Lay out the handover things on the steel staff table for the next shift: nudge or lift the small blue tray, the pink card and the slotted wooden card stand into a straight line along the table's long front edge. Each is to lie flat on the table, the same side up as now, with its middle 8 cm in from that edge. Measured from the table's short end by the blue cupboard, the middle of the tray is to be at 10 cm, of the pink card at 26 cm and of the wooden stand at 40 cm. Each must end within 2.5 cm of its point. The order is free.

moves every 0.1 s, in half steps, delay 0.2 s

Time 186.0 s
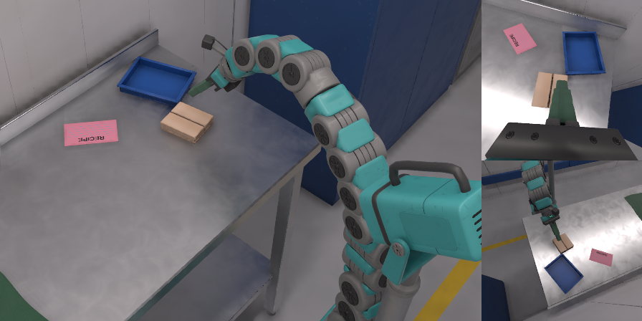C547 R487800581443576530546500589000e564757513

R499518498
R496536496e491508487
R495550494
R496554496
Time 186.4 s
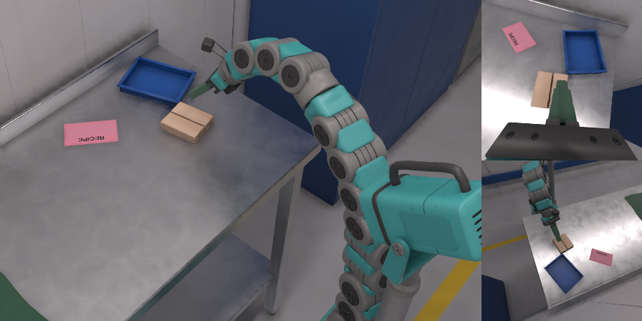C547 R486804580443576530546500589000e563758512

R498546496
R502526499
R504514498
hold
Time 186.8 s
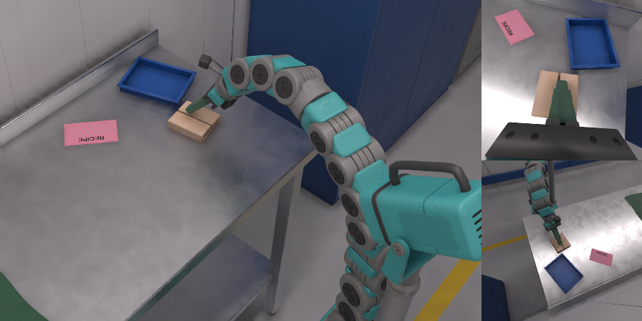C547 R485814580442576530546500589000e563761510

hold
R500504478499496498500
R498504452499490498500
R495504431499486498500
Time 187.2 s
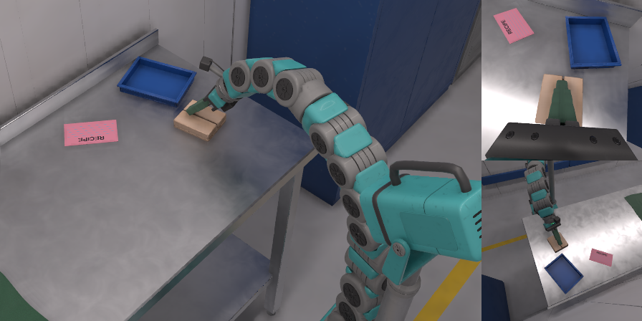C547 R485814578442576530546500589000e563760509

R493504419496484497500
R494504411496482497500
R495504409498482496500
R496506408498482496500
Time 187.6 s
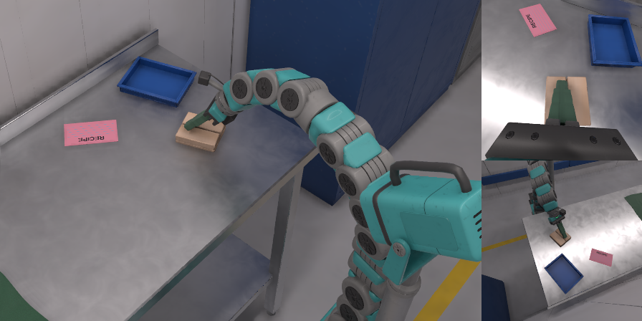C547 R484814561439576523535500594000e567759500

R495506409496480497500
R496506411496480497500
R497506410498480496500
R496506408498480496500
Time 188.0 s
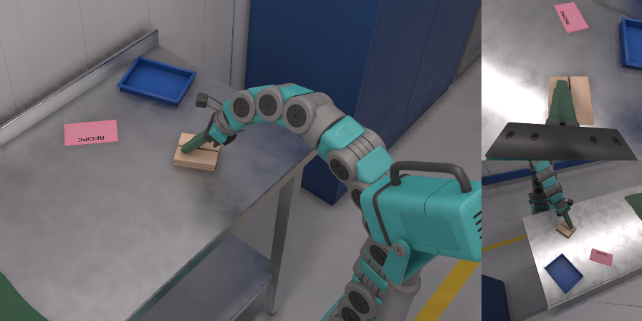C547 R483814542438577515522499598000e571758490

R495506409496482496500
R493506410496482496500
R494504411498480496500
R496504415498480496500e515500477
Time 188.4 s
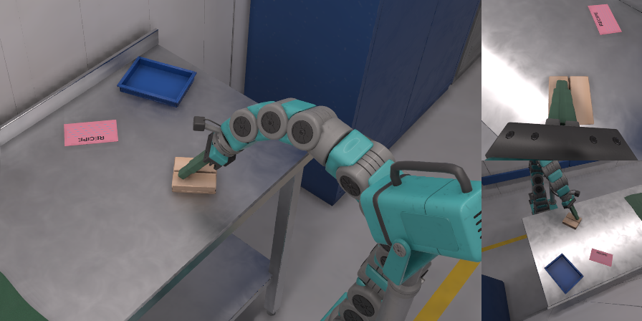C547 R482814519438578505507499600000e574758480

R496506421498484496500e517500485
R498506438499488498500e509502487
R499504458497490499500e504502489
R498504479e499500498
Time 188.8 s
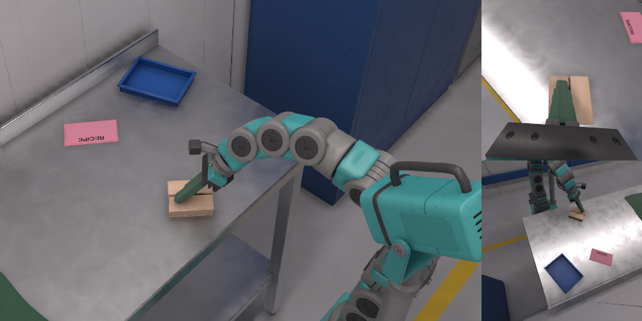C547 R481814505438579499497499600000e577758475

hold
hold
hold
R502506486499498498500
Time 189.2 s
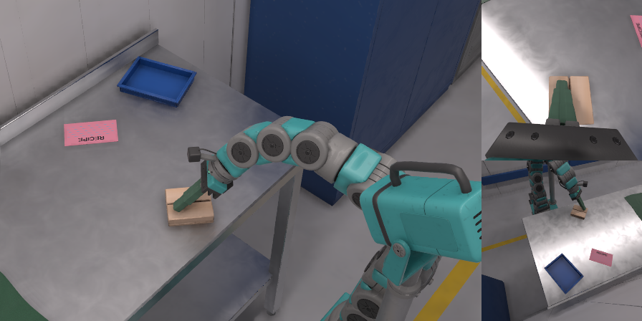C547 R481814502438579497495500600000e577758475

R501506470
R500506469499498498500e504502491
R499506476e505500497
R500504487499498498500e500500496
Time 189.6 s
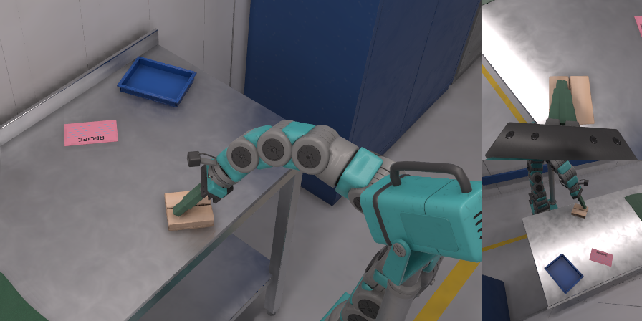C547 R481814497439579497494499600000e578758472

hold
hold
hold
R497486504
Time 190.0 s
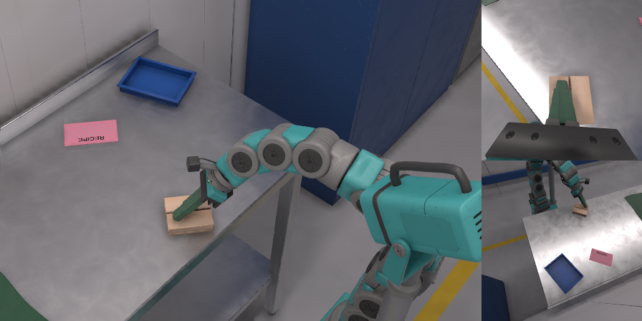C547 R481814496439579497493499600000e578758471

R492468511
R476466532498504501500
R458474555500506504500
R445490570500508504500
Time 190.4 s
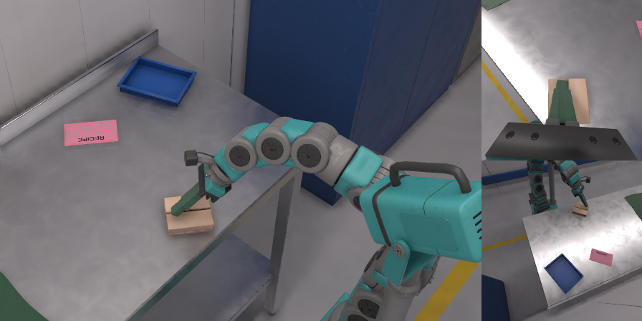C547 R478809499439579497495500600000e575757474

R440496577500510504500
R437502581501510506500
R437502581501510506500
R437500581501510506500
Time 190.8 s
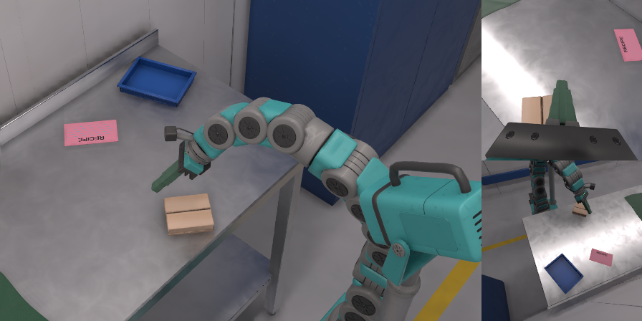C547 R465808515437578501501500600000e563757485

R437500581502510508500
R437502581502510508500
R438500578502510508500
R438502578501510506500
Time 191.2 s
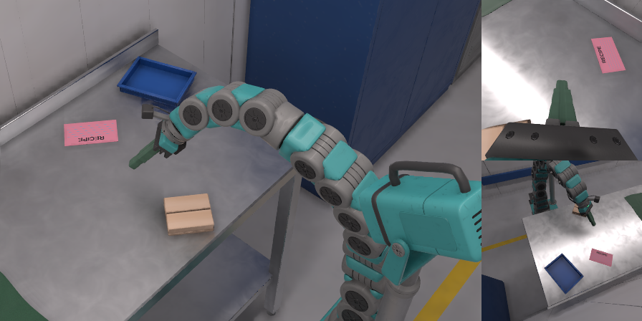C547 R451809532435576506508500600000e549760498

R438498578501510506500
R439502580502510508500
R441500579502510508500
R445496570502508508500
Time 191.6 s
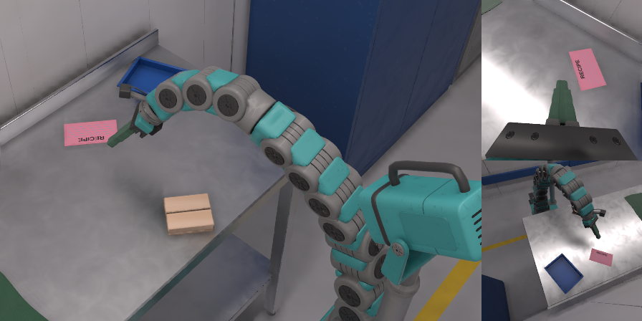C547 R437810550434575510515500599000e535767511

R454500561501508506500
R470498542501506506500
R480498528
R491496513
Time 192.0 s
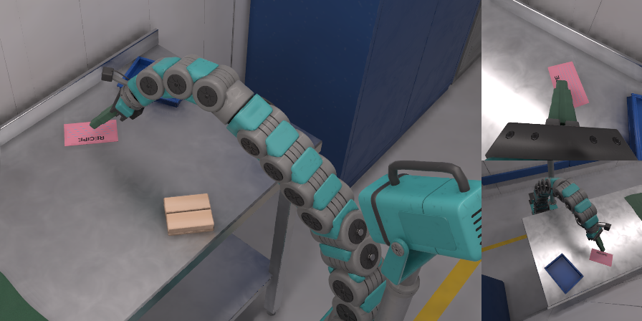C547 R426810563433572514521500598000e526774523

R496498506
hold
hold
hold
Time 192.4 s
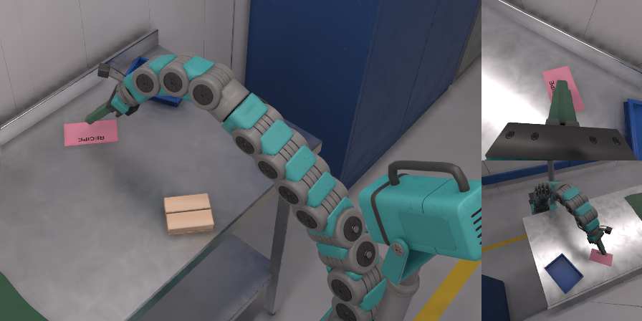C547 R425810564432572515521500598000e525775525

R497512504
R493526508
R492536511
R494538510
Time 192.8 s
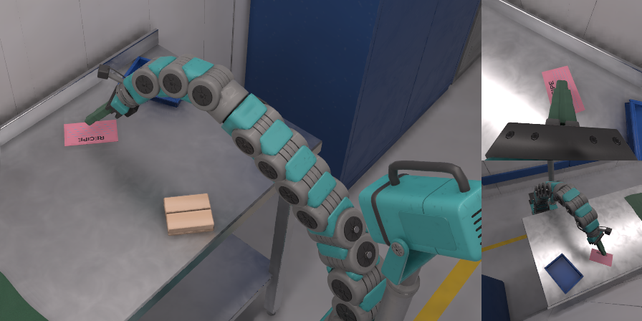C547 R424813565432572515521500598000e524776525

R498532505500502500500
R500520500
R502508499
hold
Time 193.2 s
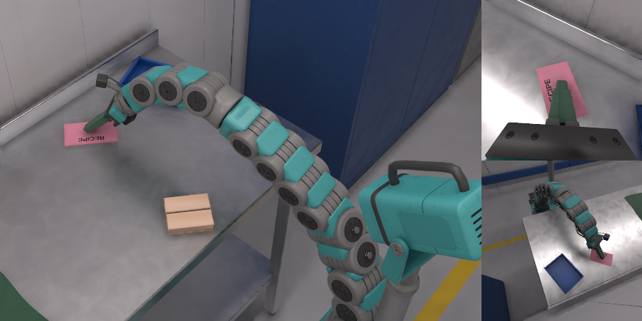C547 R423820566432572515521500598000e523778525

hold
R521504492
R543504483
R564504472498502496500
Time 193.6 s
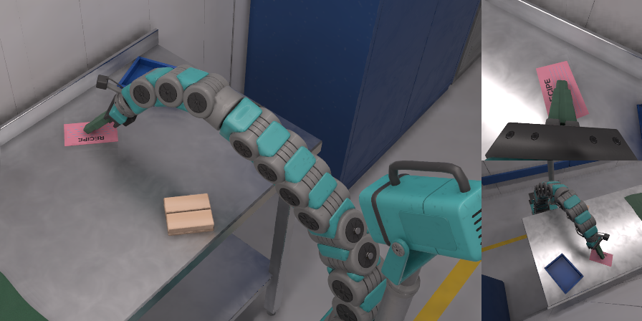C547 R424820566431571515522500598000e525777523

R576504469498502492500
R581504466498502492500
R583504465498502492500
R585504464498502492500
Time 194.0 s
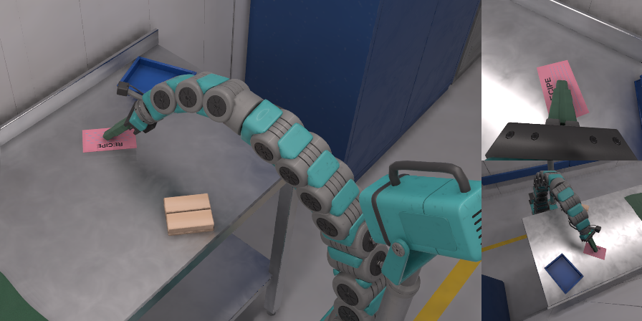C547 R440820559432572516523500597000e537769513

R584506467498502492500
R584506467498502492500
R583504465497502490500
R583506465497502490500
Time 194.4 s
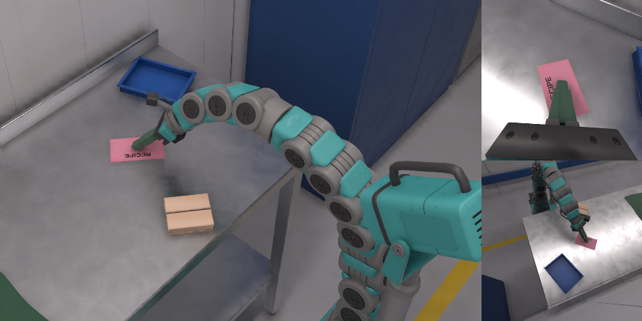C547 R458820552434574517524500597000e552763503

R584506467497502490500
R582506468496502491500
R583506470497502490500
R583506470498502492500
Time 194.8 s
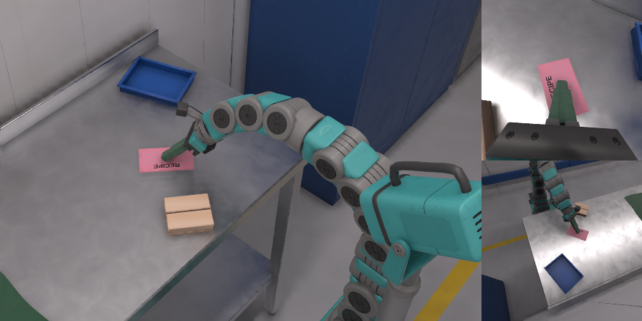C547 R476820543437576517526500597000e566760493

R583506465498502492500
R582506468497502490500e556496461
R582506468496502491500
R579506470496502493500
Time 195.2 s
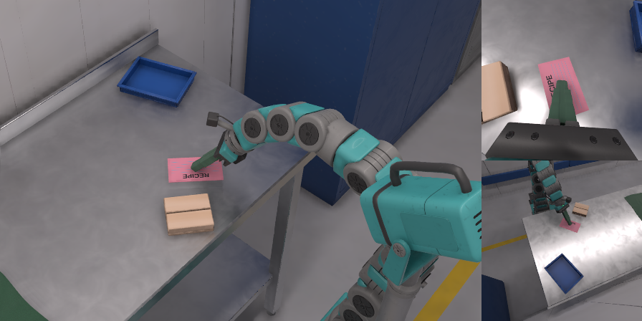C547 R494820536440578518527499596000e581759483

R573506472499502494500
R556506479
R538506487497500495500
R520506495
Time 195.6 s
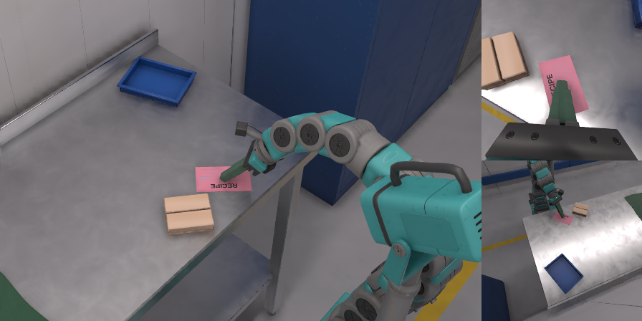C547 R509820529441579518528500596000e593760474

hold
hold
hold
R499486507
R493470513499502498530
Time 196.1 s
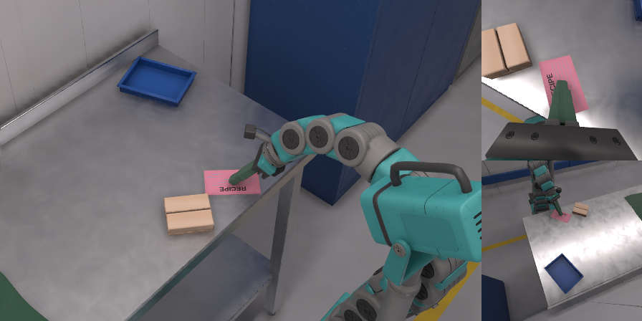C547 R512820528442580517528500596000e594760473

R474462533
R460468554501502502500
R447482569500502504500
R440488577501502506500
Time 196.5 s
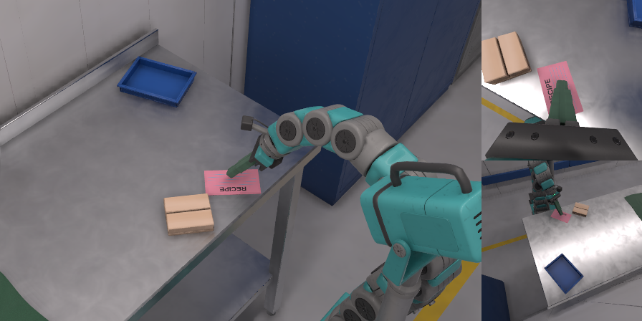C547 R507814535443581518530500596006e588757478

R439492580503502505500
R437492581504502507500
R439492580504502507500
R439494580504502507500
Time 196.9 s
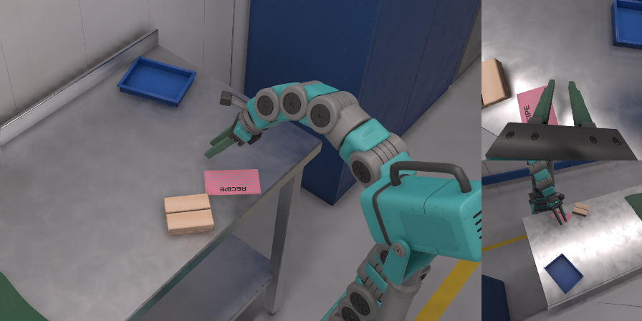C547 R493812552441579519531500595030e576757494

R439492580504504507500
R441492579504504507500
R438490578504502507500
R438490578502502508500
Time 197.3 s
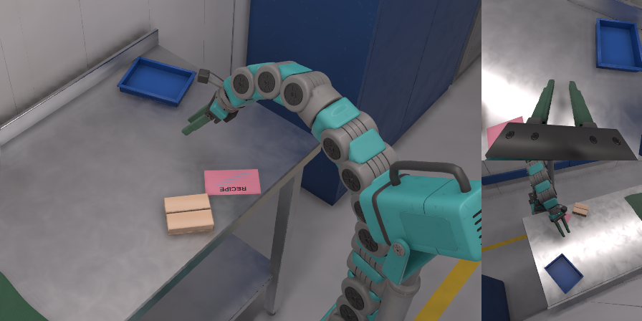C547 R481810567440577521532500595030e563759510

R441492579502504508500
R443490578504504507500
R447490569504502507500
R454494559504502507500
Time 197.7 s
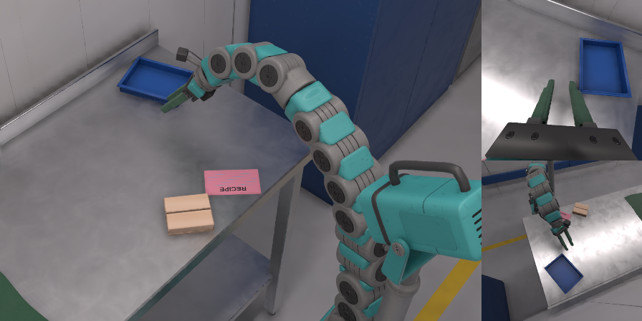C547 R468809584438575522534501594030e551765526

R468492543
R481494530
R492494515
R497496508
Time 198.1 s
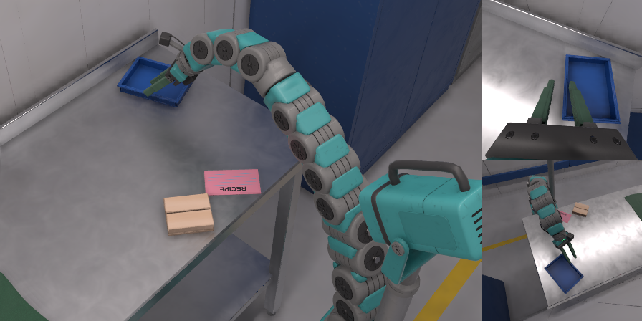C547 R458808596437574524535500594030e544770537

R501496502502500504500
hold
hold
hold
